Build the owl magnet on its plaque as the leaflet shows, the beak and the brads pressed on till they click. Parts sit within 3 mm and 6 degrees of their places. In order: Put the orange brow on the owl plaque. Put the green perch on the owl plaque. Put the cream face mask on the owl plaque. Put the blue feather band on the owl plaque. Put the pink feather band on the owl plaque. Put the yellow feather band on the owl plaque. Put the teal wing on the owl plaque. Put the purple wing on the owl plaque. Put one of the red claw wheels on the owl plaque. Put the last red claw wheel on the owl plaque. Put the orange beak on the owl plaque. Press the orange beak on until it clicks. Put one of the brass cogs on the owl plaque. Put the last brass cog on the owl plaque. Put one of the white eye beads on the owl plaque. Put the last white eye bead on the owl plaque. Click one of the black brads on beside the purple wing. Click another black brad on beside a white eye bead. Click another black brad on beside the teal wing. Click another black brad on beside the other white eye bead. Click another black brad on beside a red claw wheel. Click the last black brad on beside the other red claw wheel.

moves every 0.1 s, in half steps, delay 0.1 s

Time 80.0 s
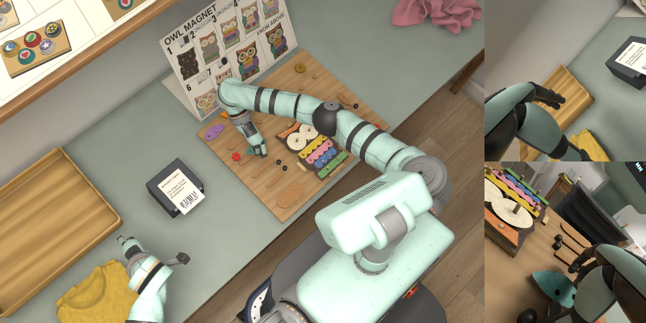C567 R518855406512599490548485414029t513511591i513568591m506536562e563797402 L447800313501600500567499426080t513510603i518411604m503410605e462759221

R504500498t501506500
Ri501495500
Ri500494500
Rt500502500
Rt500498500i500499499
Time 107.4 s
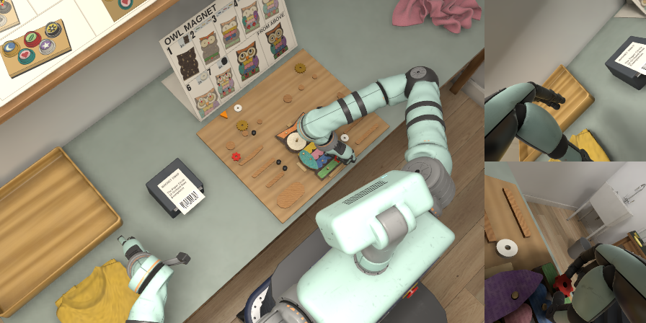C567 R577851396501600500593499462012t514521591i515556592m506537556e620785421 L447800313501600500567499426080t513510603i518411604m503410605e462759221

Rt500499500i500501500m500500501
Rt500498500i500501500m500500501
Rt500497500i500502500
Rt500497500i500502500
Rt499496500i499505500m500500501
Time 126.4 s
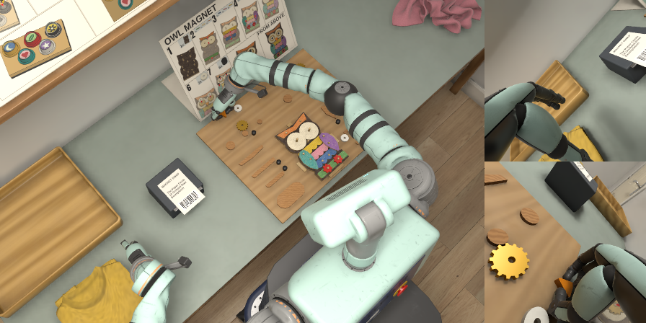C567 R492856435500600500421500439003t514527590i515549591m505536559e572796417 L447810313501600500567499426080t513510603i518411604m503410605e461773221

R504478498t500501500m500500498
R507470498t500501500i500499500
R522460491t500504500i500497501m500500504
R541454485t500505500i500497501
R568462478i500496501
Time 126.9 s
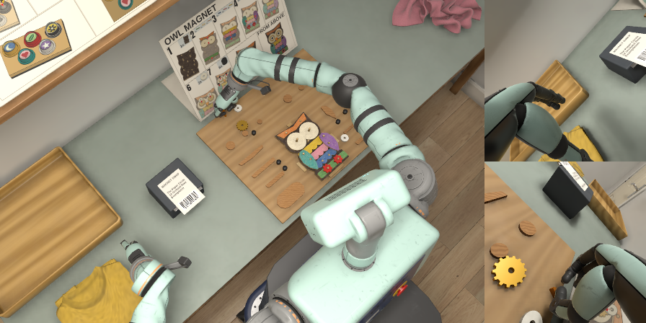C567 R495849433500600501421501439000t515529590i516547591m506536560e576792420 L447810313501600500567499426080t513510603i518411604m503410605e461773221

R590474469t500504501i500496500
R594486467497498500500e595478520
R557494480t500503500
R518498493t500500499i500499499
Rt501502498i501497498m500500499
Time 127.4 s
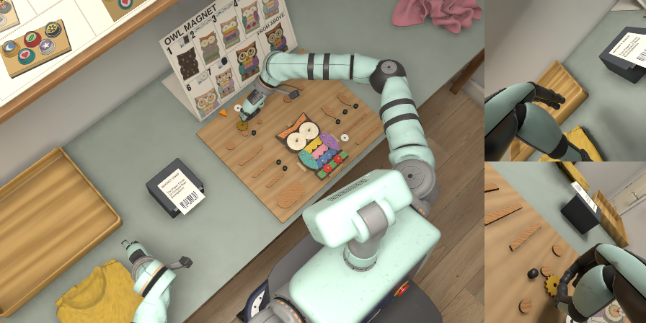C567 R513844427499600501421500439000t514533591i516544592m506536562e599785426 L447810313501600500567499426080t513510603i518411604m503410605e461773221

Rm500500498
Rt500502499m500500497
hold
R500496500t500501500i500499499
R490496503t500496500i499505500m500500501
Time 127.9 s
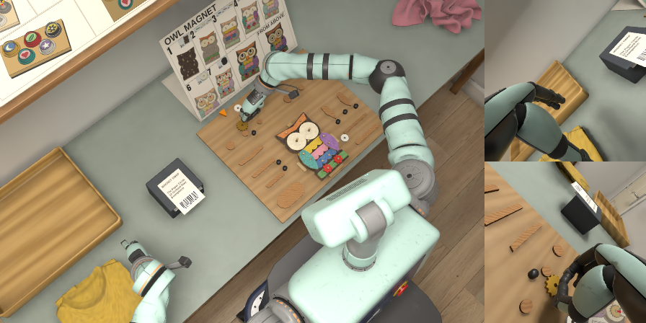C567 R513844427500600500421500439000t515533590i516543591m506536559e599785426 L447810313501600500567499426080t513510603i518411604m503410605e461773221

R476496509t499489502i498513501m500500503
R457496518500502500500t500487501i498516500
R442500525t499489501
R434504529502502501500t500494500
R437508526t500498499m500500501
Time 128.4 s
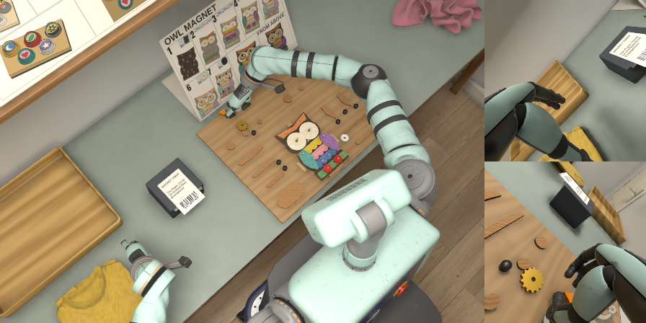C567 R502845432500600499421500439014t514520591i514559591m506536562e588788425 L447810313501600500567499426080t513510603i518411604m503410605e461773221

R451518519502502501500
R469524512
R486520505
R499512502503502500500
hold
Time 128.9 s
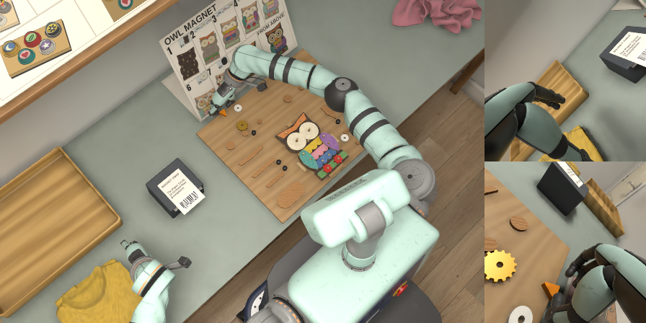C567 R492850436500600499420500440016t514519590i514560591m506536563e571793418 L447810313501600500567499426080t513510603i518411604m503410605e461773221

hold
R503502500
R501508498500498503500
R501514498
R503520500500500500500
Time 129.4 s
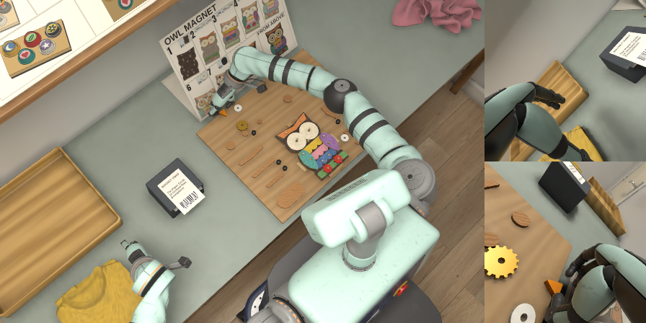C567 R491852436499600500420500440016t514519590i514560591m506536563e571794417 L447810313501600500567499426080t513510603i518411604m503410605e461773221

R504518498
R504510498
R504504498
hold
hold
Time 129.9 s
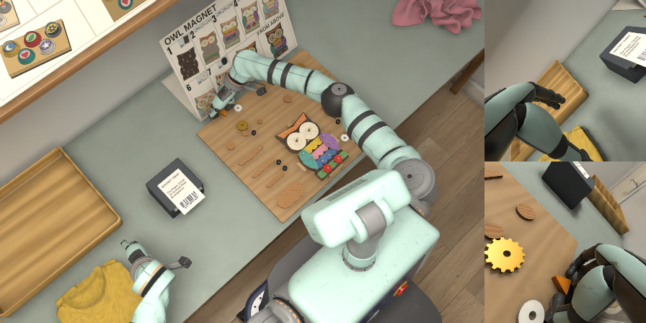C567 R491856436500600500420500440016t514519590i514560591m506536563e569796416 L447810313501600500567499426080t513510603i518411604m503410605e461773221

Rt500502500i500498501
Rt500505500i500496501
hold
Ri500495500
R504500501i501495500
Ri501495500
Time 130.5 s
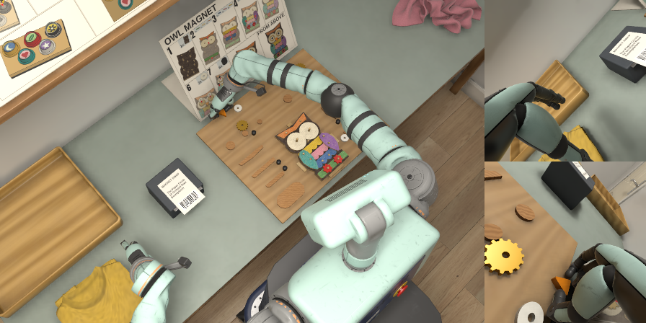C567 R491856436500600500420500440010t514524590i514557591m506536563e569796416 L447810313501600500567499426080t513510603i518411604m503410605e461773221

Rt500502500i500495500
hold
Rt500503500i500496500
Rt500499500i500499500
Rt500500499i500498499m500500498
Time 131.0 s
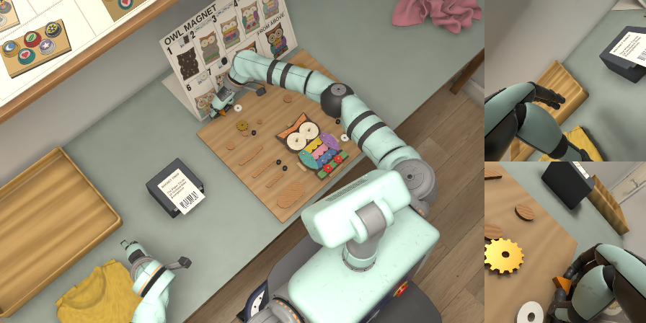C567 R491856436500600500420500440006t514526591i515553591m506536563e569796416 L447810313501600500567499426080t513510603i518411604m503410605e461773221

R506494502m500500497
R506486499t501501499
R504476498i500498500m500500497
R508470496
R524460491t500502500
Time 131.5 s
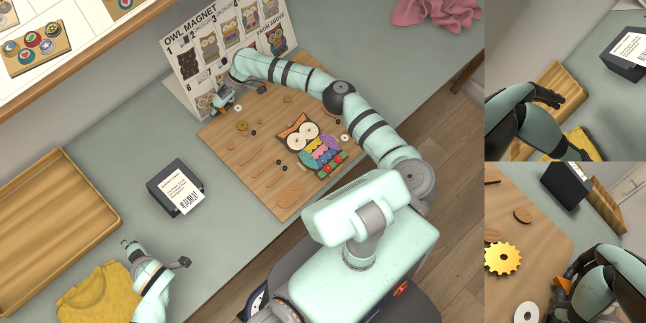C567 R492852436500600500420500440006t515525590i515551591m506536558e571794417 L447810313501600500567499426080t513510603i518411604m503410605e461773221

R545454483
R571462475
R591476467i500498499m500500499
R600486462497496500500
R602494463
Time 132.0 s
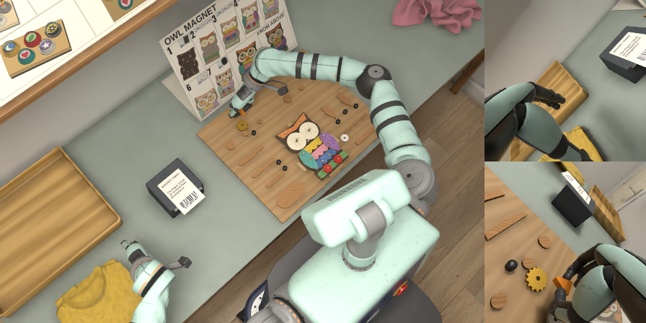C567 R511844429499600501421500439005t515526590i515551591m506536557e598788426 L447810313501600500567499426080t513510603i518411604m503410605e461773221

R602498463
R600498462498498499500
R601498460e589474491
R600498462497498498500
R596500464
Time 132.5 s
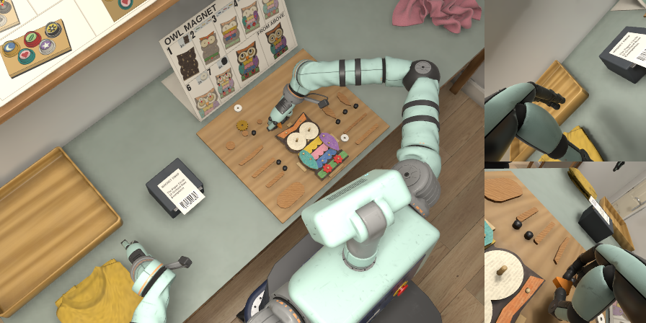C567 R536844419499600501421500439005t515526590i515551591m506536557e620783425 L447810313501600500567499426080t513510603i518411604m503410605e461773221

R589500466498498499500
R572510473
R551520481
R528520488
R511516495498498499500
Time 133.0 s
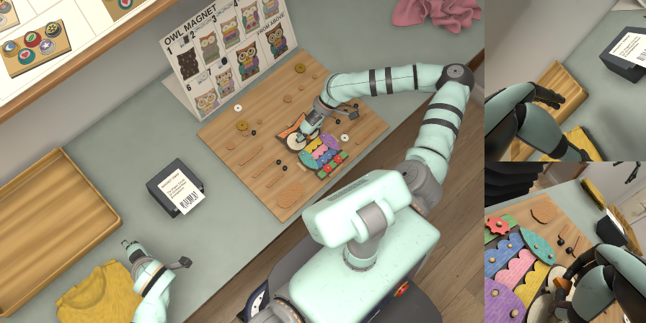C567 R555847412499600501422500438005t515526590i515551591m506536557e639777419 L447810313501600500567499426080t513510603i518411604m503410605e461773222

R504508498
hold
hold
R503498500495498496500
R503498500488496493500
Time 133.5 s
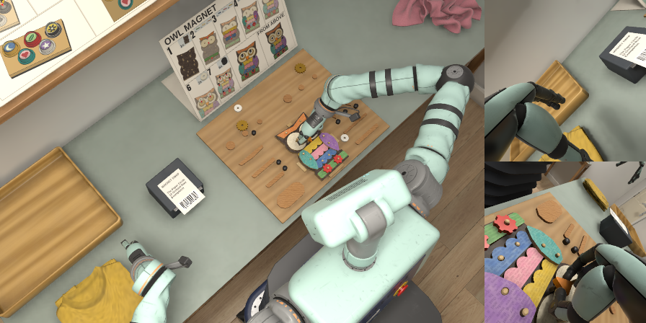C567 R556849412500600500422500437005t515526590i515551591m506536557e639778419 L447810313501600500567499426080t513510603i518411604m503410605e461773222

R502500497482492491500
R502502497478492489500
R504502498483494493500
R504504498491496496500
R502506497
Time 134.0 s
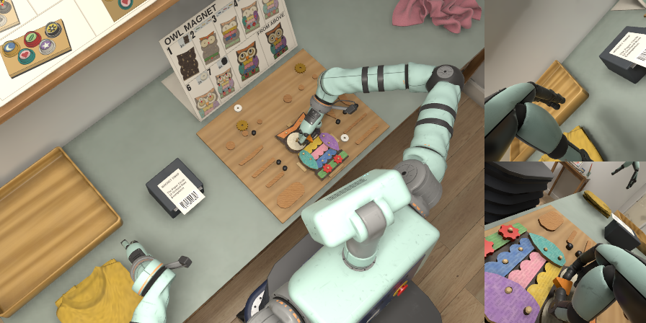C567 R556851411508598483426495433005t515526590i515551591m506536557e634783421 L447810313501600500567499426080t513510603i518411604m503410605e461773222

R501504498
R500504500500500500500
hold
R501500498
hold
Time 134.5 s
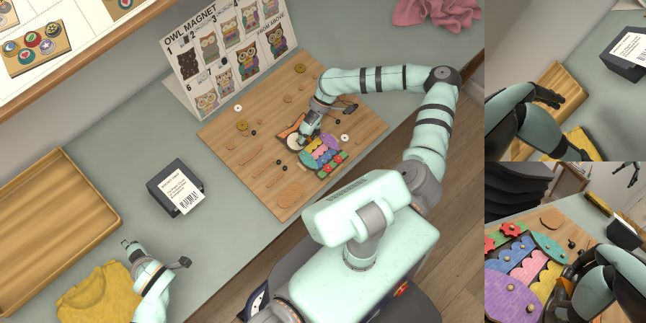C567 R556852411509598483426495433004t515527590i515550591m506536557e634784421 L447810313501600500567499426080t513510603i518411604m503410605e461773222

hold
R503494500
R501488498
R501486498
R501488498
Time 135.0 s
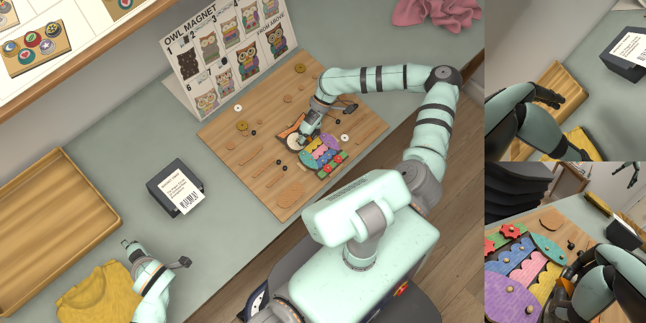C567 R556851411509598483426495433004t515527590i515550591m506536557e634783421 L447810313501600500567499426080t513510603i518411604m503410605e461773222

R501492498
hold
hold
R501496498505498506500
R501496498512498511500
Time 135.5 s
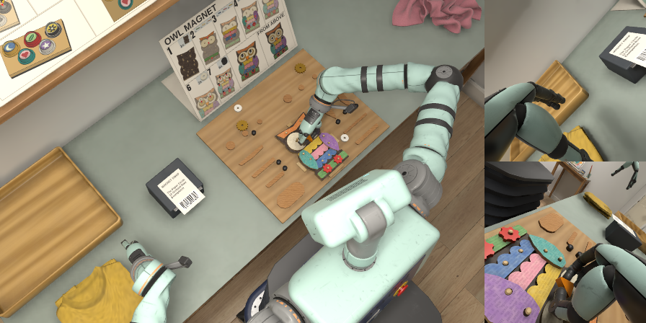C567 R556850411508598484427495432004t515527590i515550591m506536557e634782421 L447810313501600500567499426080t513510603i518411604m503410605e461773222

R504498498517498517500
R505500496520498520500t500501500e523484489
R504502495515498516500
R501504498510498510500i500499500
R501506498t500502500i500498500
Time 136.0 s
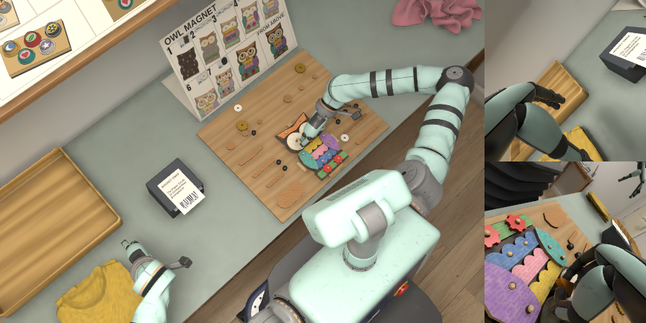C567 R556851411494600498429494430004t515527590i515550591m506536557e639779419 L447810313501600500567499426080t513510603i518411604m503410605e461773222

R501506498
R501504498
R501502498t500502499i500498499
hold
hold
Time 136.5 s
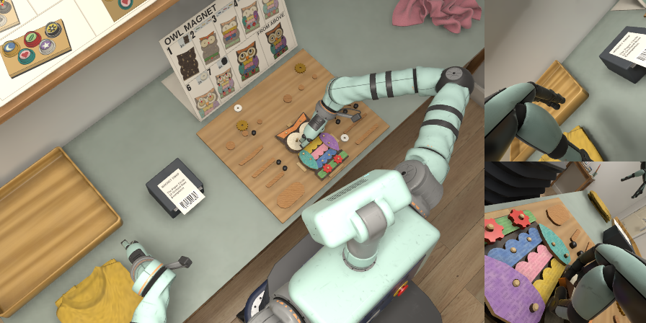C567 R556852411493600500429495430002t515528590i515549591m506536557e640780419 L447810313501600500567499426080t513510603i518411604m503410605e461773222

hold
hold
R503494500
R503488500
R500486500
R501488498
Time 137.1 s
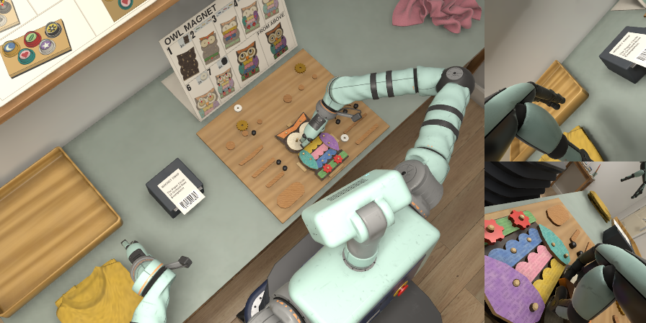C567 R556851411493600500429495430001t515528590i515549591m506536557e640780419 L447810313501600500567499426080t513510603i518411604m503410605e461773222

R501492498
hold
hold
R501498498505502506500
R502498497511502513500
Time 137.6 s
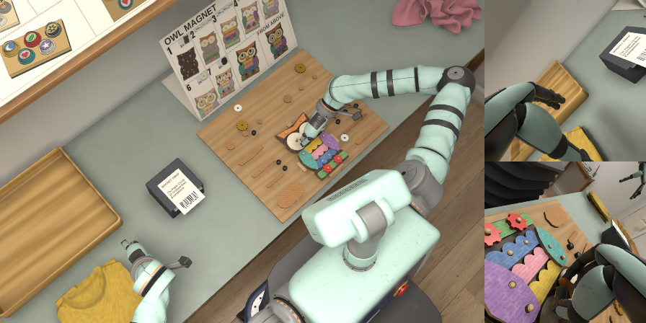C567 R556850411492600500429494430001t515528590i515549591m506536557e641779418 L447810313501600500567499426080t513510603i518411604m503410605e461773222

R505500496514502518500
R505502496516502522500
R505502496514500518500
R504500498509500512500
hold
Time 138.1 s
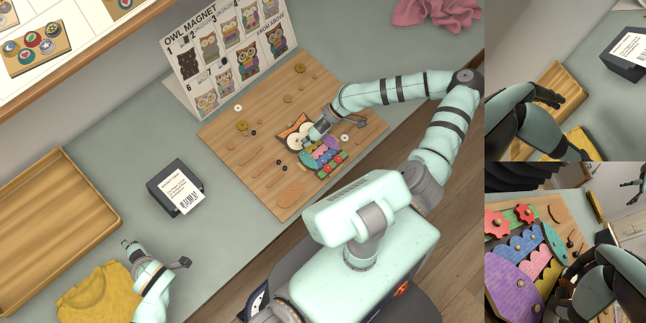C567 R556851411478597512429492430001t515528590i515549591m506536557e646777415 L447810313501600500567499426080t513510603i518411604m503410605e461773222

R501498498
hold
hold
R500498497500502493500
R500498497499504487500
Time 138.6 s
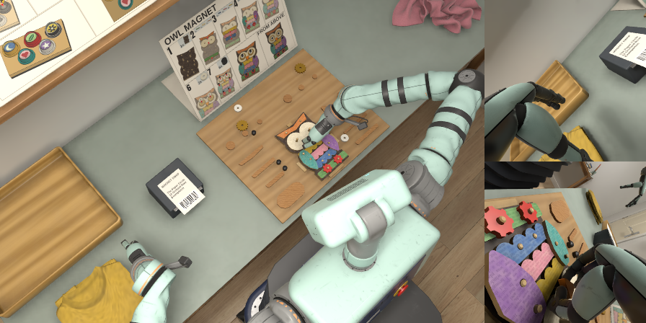C567 R557851411476596514429492430001t515528590i515549591m506536557e646777415 L447810313501600500567499426080t513510603i518411604m503410605e461773222

R501498498499504487500
R500498500500504490500
R500500500500502493500
R501504498
hold
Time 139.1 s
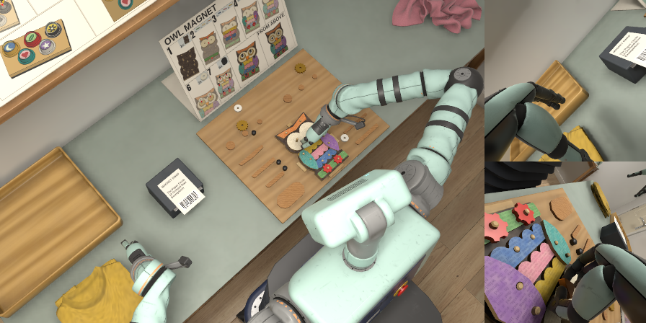C567 R556852411486598514426499432001t515528590i515549591m506536557e644777416 L447810313501600500567499426080t513510603i518411604m503410605e461773222

hold
hold
Ri500499500
Rt500499500i500499500
Ri500501500
Rt500498500i500502500
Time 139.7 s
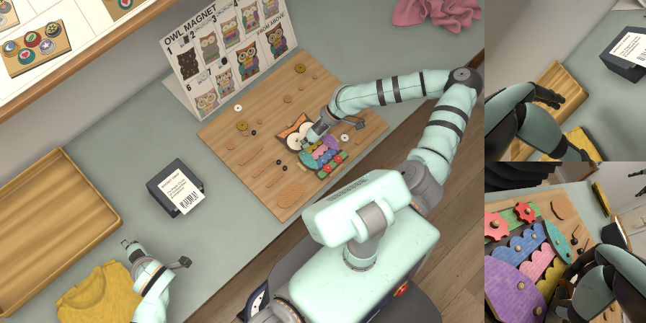C567 R556852411486598514426499432002t514528590i515549591m506536557e643777417 L447810313501600500567499426080t513510603i518411604m503410605e461773222

Rt500498500i500503500
Rt500498500i500503500
Ri499503500m500500502
Rm500500504
Rt500499501
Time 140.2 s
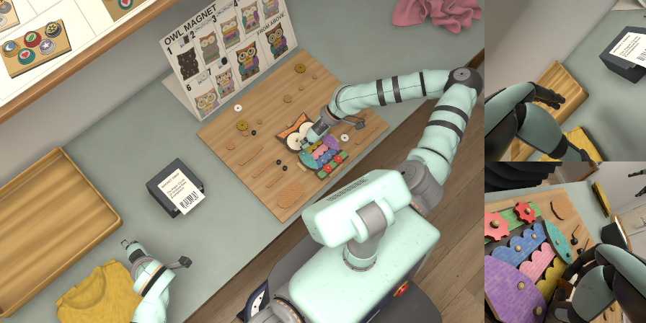C567 R556852411486598514426499432006t514526590i515553591m506536558e643777417 L447810313501600500567499426080t513510603i518411604m503410605e461773222

Rm500500503
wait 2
R501492498t499494501i499505500
R501484498
R503480500498502499500t500496500
R505480504498502493500i500502500
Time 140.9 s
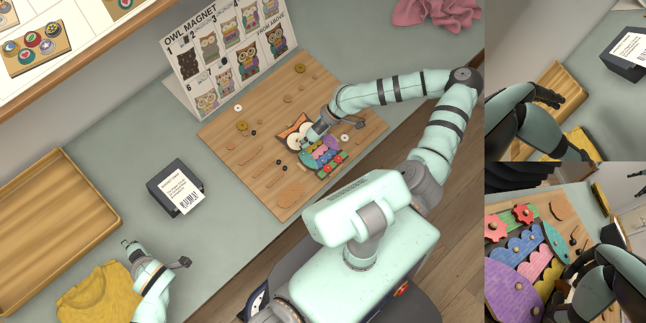C567 R556851411486598514426499432013t514521591i514557591m506536562e644777416 L447810313501600500567499426080t513510603i518411604m503410605e461773222

R507484510493500485500
R511490518488500479500
R513494517489500477500
R509498512493500482500
R505498506496500492500
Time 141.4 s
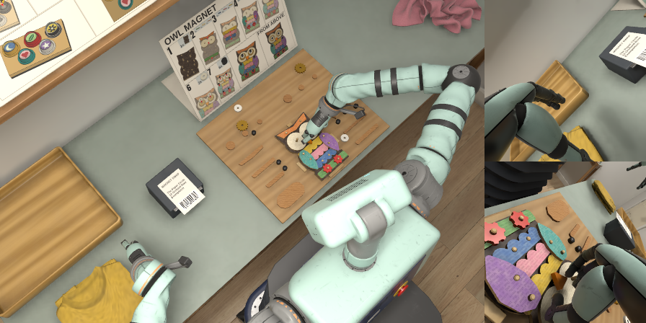C567 R559848414500600507426505433015t514520591i514559591m506536562e641776418 L447810313501600500567499426080t513510603i518411604m503410605e461773222

hold
hold
hold
hold
R501502498
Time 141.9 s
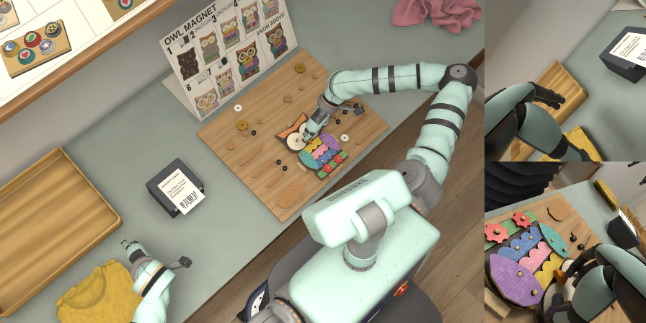C567 R560848415504600505426506433015t514520591i514559591m506536562e640776418 L447810313501600500567499426080t513510603i518411604m503410605e461773222

R501508498
R501510498
R501510498
R501510498
R503514500
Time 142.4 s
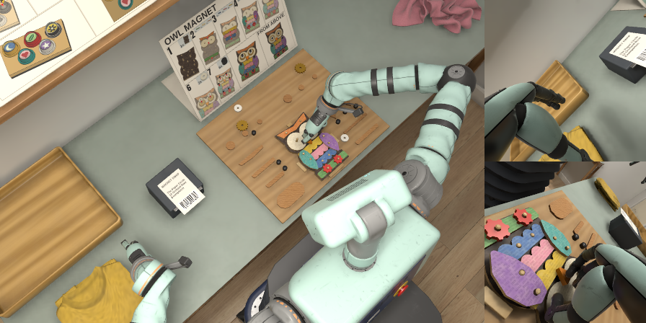C567 R559850415504600505426506433015t514520591i514558590m506536562e640778419 L447810313501600500567499426080t513510603i518411604m503410605e461773222

R504516501i499502503
R504516501
R506516502
R506514502501500496500i499504505
R506508502i499505506
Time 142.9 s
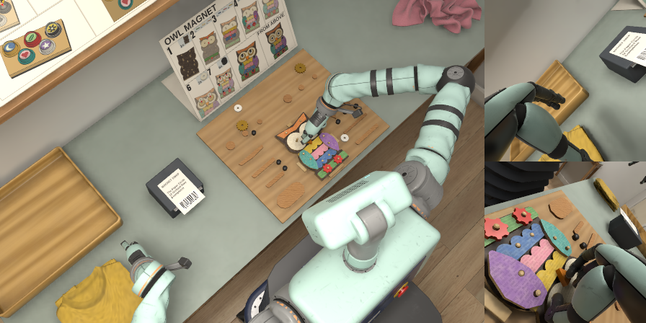C567 R559851415504600504426505433014t514520591i515557588m506536562e639779419 L447810313501600500567499426080t513510603i518411604m503410605e461772222

R506500502i498506506
R506492502i498506506
R501488498502502501500i499506505
R492488491498508503500i499505503
R483494485494514505500
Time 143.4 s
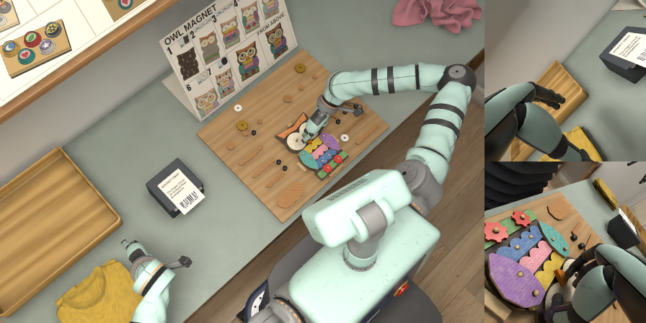C567 R559849415504600504425505434016t514520591i513561595m506536562e640777419 L447810314501600499567499426080t513510603i518411604m503410605e461773222

R483502485494512505500i500499498
R490510490496508505500i501497497
R496514495i501497497
R500514497500502500500
hold
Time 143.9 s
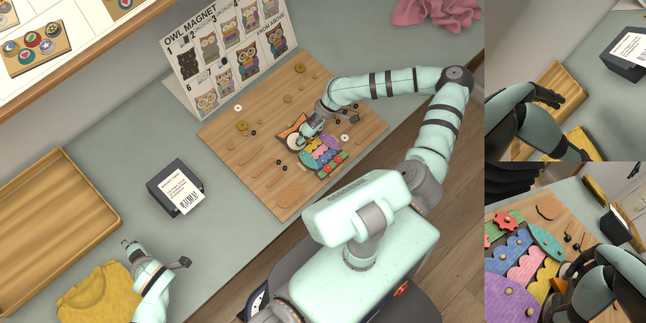C567 R556852412501600500420500440016t514519591i514560592m506536562e639779419 L447810313501600500567499426080t513510603i518411604m503410605e461773222

hold
hold
Rt500504500i500495500
hold
Ri500495500
Rt500502500i500495500
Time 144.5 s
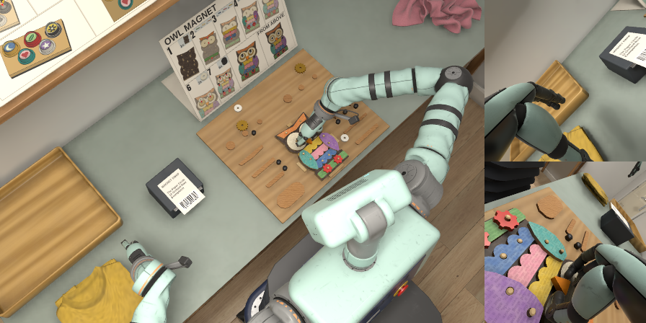C567 R556852412501600500420500440011t514522591i514556592m506536562e639780419 L447810313501600500567499426080t513510603i518411604m503410605e461773222

Rt500502500i500495500
Rt500502500i500495500
Rt500503499i500500499
Rt500499499i500498499
Rt500501499i501496498
Rt500502499i501494498m500500497
Ri501495498
